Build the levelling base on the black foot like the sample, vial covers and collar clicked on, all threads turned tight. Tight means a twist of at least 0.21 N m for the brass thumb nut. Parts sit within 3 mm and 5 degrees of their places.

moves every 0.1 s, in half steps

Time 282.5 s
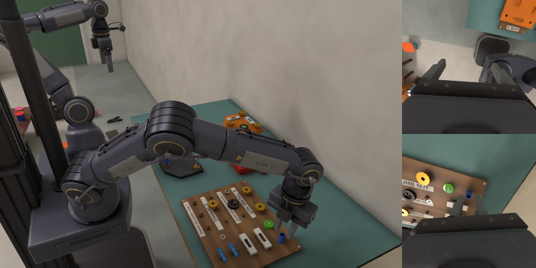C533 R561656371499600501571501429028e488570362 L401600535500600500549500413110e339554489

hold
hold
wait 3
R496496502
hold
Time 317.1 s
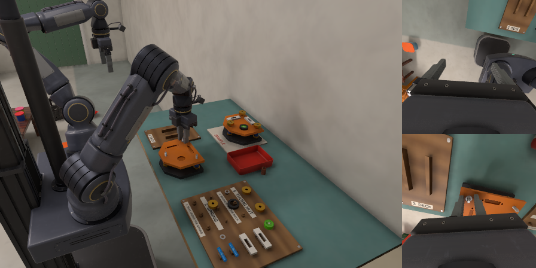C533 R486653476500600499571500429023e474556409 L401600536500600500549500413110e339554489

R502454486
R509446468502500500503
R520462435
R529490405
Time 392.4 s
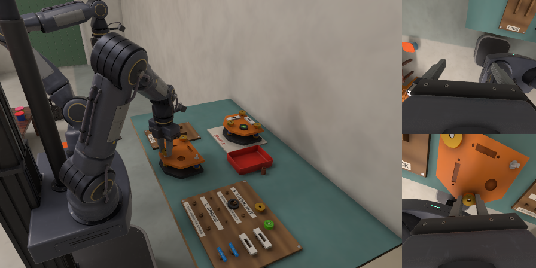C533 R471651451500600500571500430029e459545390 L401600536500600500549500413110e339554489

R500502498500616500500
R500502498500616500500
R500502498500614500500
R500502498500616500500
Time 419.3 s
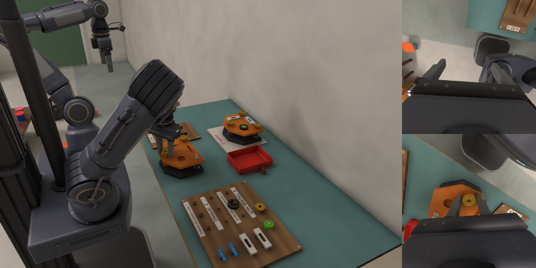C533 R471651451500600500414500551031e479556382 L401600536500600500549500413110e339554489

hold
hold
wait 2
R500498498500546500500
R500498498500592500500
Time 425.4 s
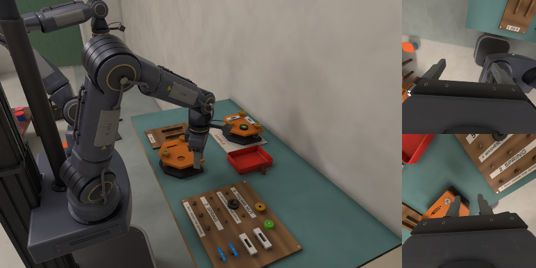C533 R503646430500600501485501401041e458545381 L401600536500600500549500413110e339554489

R572510451500464500500
R572512451500462500500
R572512451498462498500
R570512452498462498500
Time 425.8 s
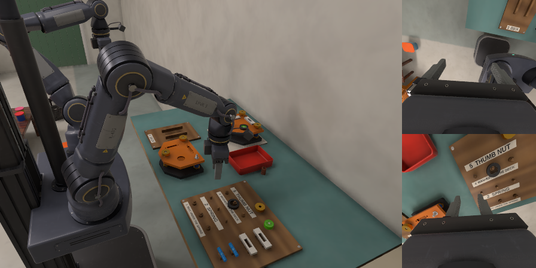C533 R518648420499600501511501401041e465548381 L401600536500600500549500413110e339554489

R572512453500462500500
R574512451500460500500
R574512451500462498500
R570510452500462498500
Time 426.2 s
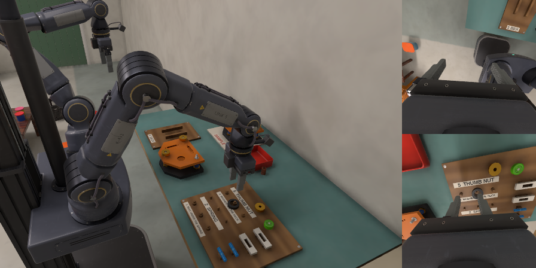C533 R533651410499600500537501407041e473552380 L401600536500600500549500413110e339554489

R570512452500462500500
R570512452500464500500
R564512456500466498500
R541516471500476498500
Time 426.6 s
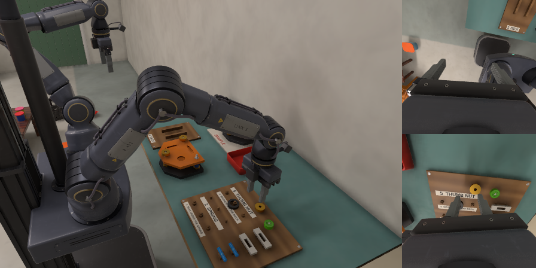C533 R548653400499600500560501420041e482559378 L401600535500600500549500413110e339554489

R521518485
R506512496500496500500
hold
hold
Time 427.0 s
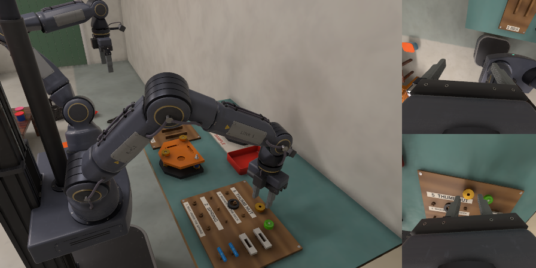C533 R551656398499600500564501423041e485562378 L401600535500600500549500413110e339554489

R496498500
R496500500
R496508500500502498500
R496518500
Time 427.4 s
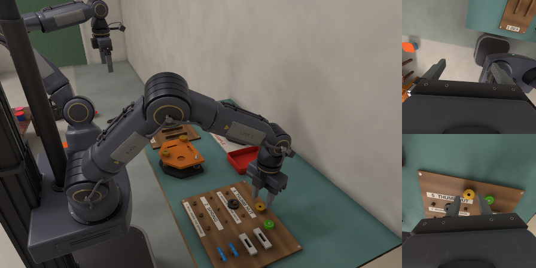C533 R550657399500600500564500423041e484562378 L401600535500600500549500413110e339554489

R496530500500502500500
R498538500
R498532500
R498520500
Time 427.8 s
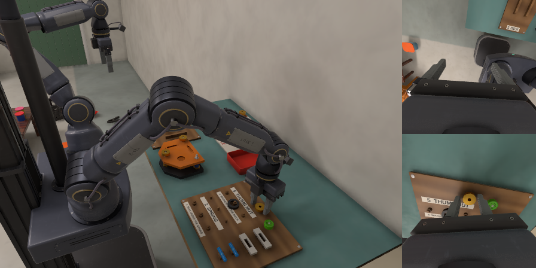C533 R550664399499600500563501423041e487564378 L401600535500600500549500413110e339554489

R498508498
hold
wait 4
R498496500
hold
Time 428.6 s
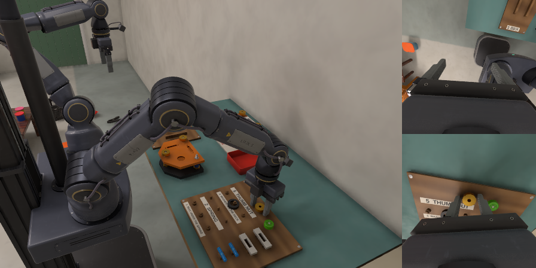C533 R550665399499600500563501423041e487564378 L401600535500600500549500413110e339554489

hold
hold
R498498500500500500479
hold
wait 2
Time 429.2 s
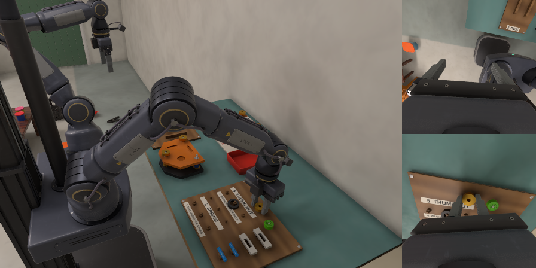C533 R550665399499600500563501423030e487564378 L401600535500600500549500413110e339554489

hold
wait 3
R498488500
R498472500
R494448504500498500500
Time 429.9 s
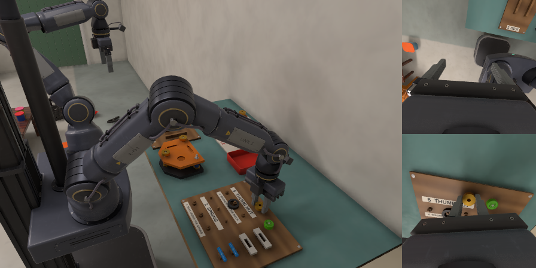C533 R550662399499600500563501423030e486563378 L401600535500600500549500413110e339554489

R488432510500492500500
R475438521500478500500
R465454533500466500500
R457472540500460500500
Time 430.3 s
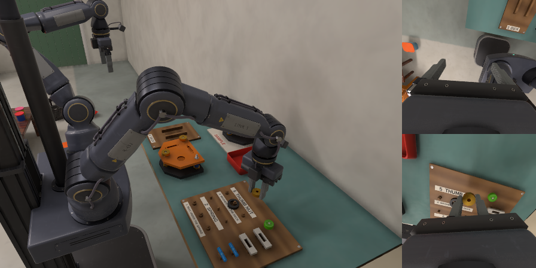C533 R546651403500600500573500432030e480558377 L401600535500600500549500413110e339554489

R454480542500460500500
R454486542500460500500
R457486540500462500500
R457486540500462500500
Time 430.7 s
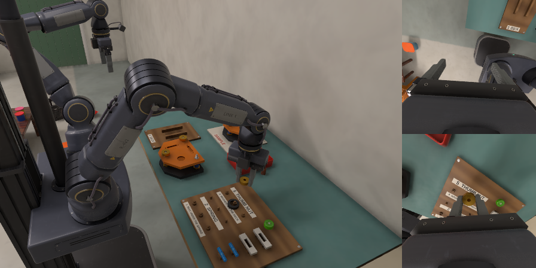C533 R537648412500600500589500455030e476554377 L401600536500600500549500413110e339554489

R457484540500460500500
R457486540500460500500
R457484540500460502500
R457484540500460502500
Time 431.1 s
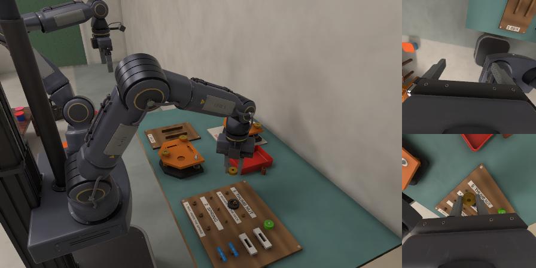C533 R528645420500600499598500482030e472552378 L401600536500600500549500413110e339554489

R457486540502460500500
R455486540502460500500
R454484542500460500500
R456484542500460500500
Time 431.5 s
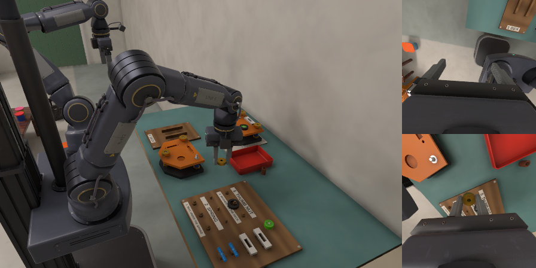C533 R519642429499600500599501511030e470551378 L401600536500600500549500413110e339554489

R459486541500460500500
R457486540500460500500
R455486540500460500500
R455486540502460500500
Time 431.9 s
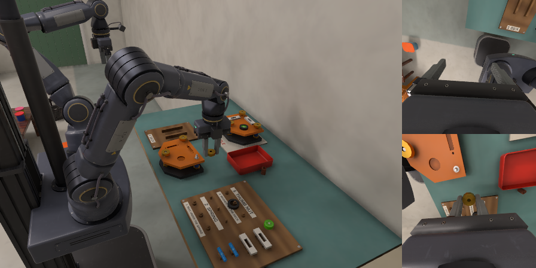C533 R511639437500600499592500538030e468550380 L401600536500600500549500413110e339554489

R457486540502460500500
R457486540500460500500
R459488539500462500500
R467496529500472500500
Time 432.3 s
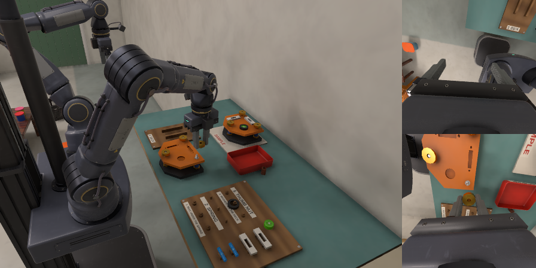C533 R502637446500600500578500562030e468549382 L401600536500600500549500413110e339554489

R479506519500482500500
R490506510500490500500
R496502502
hold
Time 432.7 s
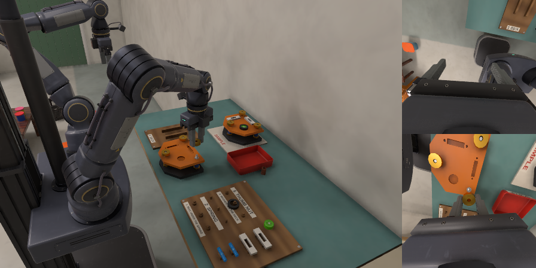C533 R499638449500600499572500569030e469550383 L401600536500600500549500413110e339554489

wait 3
R500500498
R500500496
hold
R500498498
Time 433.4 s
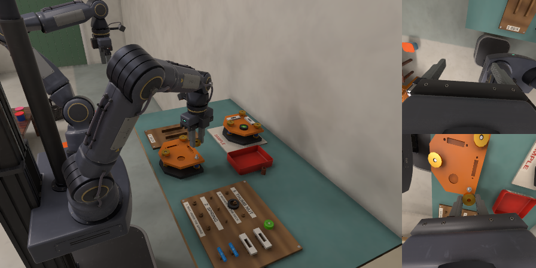C533 R500638448500600499572500569030e469550383 L401600536500600500549500413110e339554489

hold
hold
R500510498
R500522498
R500536498
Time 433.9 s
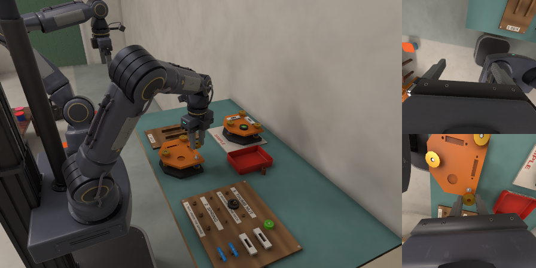C533 R500641448500600499572500569030e470550384 L401600536500600500549500413110e339554489

R500542498
R500536498
R498526498
R498518498
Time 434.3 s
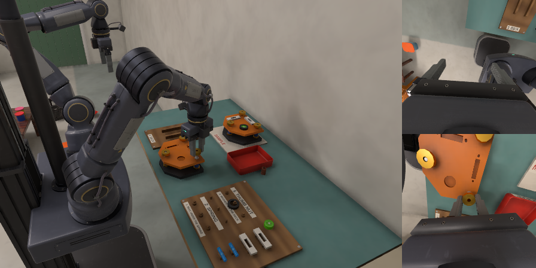C533 R500648448500600499572501569030e472552386 L401600536500600500549500413110e339554489

R500514498
R500512498
R498512500
hold
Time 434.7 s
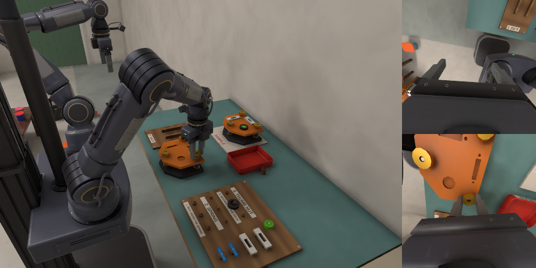C533 R500651448500600499572501569029e473552386 L401600536500600500549500413110e339554489

hold
hold
R498504500500544500500
R498504500500590500500
R498504500500612500500
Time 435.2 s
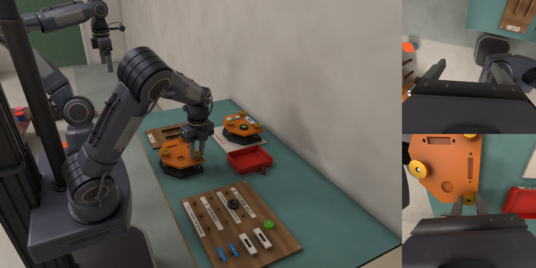C533 R500651448500600499589501546029e472551388 L401600535500600500549500413110e339554489

R498504500500614500500
R498504500500614500500
R500504502500614500500
R500504502500616500500
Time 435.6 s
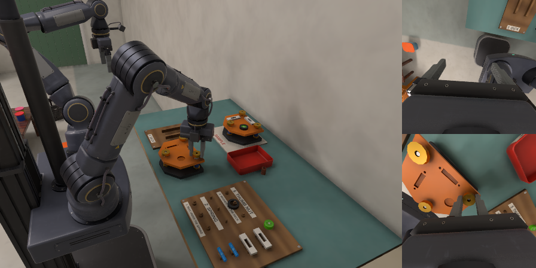C533 R500651448499600500595501468029e469549391 L401600535500600500549500413110e339554489

R500504502500616500500
R500502500500616500500
R500502500500614500500
R500502500500616500500
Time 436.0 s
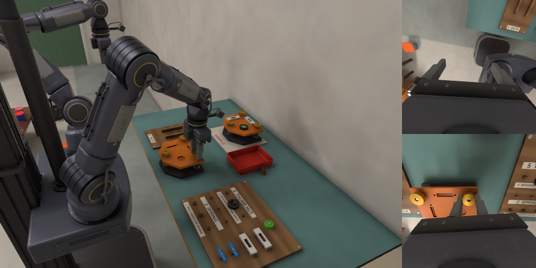C533 R500651448499600500544501410029e465548394 L401600536500600500549500413110e339554489

R500502500500616500500
R502502500500616500500
R502502500500616500500
R502502500500614500500
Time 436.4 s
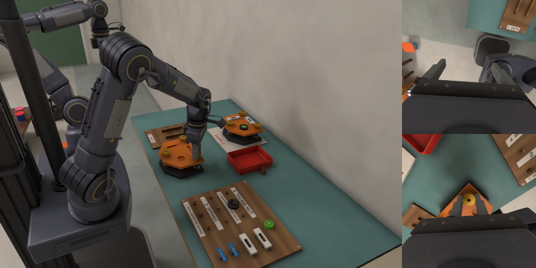C533 R500651448500600500475500403029e461546398 L401600536500600500549500413110e339554489

R502502500500618500500
R502502500500614500500
R500502498500614500500
R500502498500616500500
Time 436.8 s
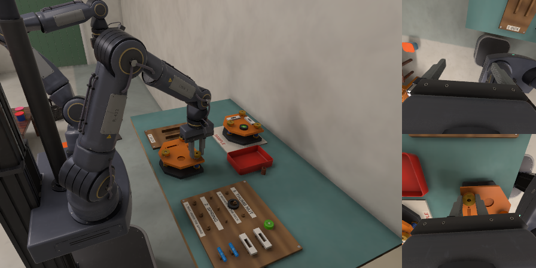C533 R500651448500600500409500460029e456545403 L401600536500600500549500413110e339554489

R500502498500608500510
R500502498500570500508
R500502498500530500500
hold
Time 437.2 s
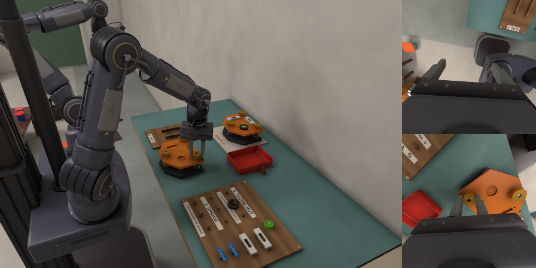C533 R500651448500600500400500510029e453545407 L401600536500600500549500413110e339554489

hold
hold
R498498498500494500500
R498498498500458500500
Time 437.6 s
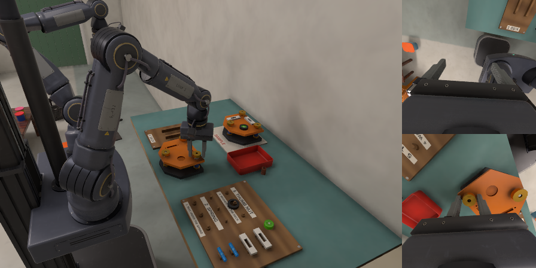C533 R500651448500600500400500509037e453545407 L401600536500600500549500413110e339554489

R500500498500416500500
R500500498500394500500
R500498500500390500500
R498498500500390500500
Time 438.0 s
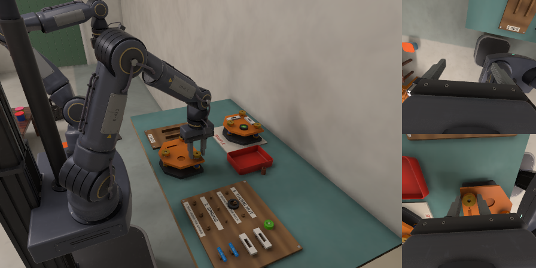C533 R500651448500600500416500446037e457545402 L401600536500600500549500413110e339554489

R498498498500388500500
R498500498500388500500
R500500498500388500500
R500500498500390500500
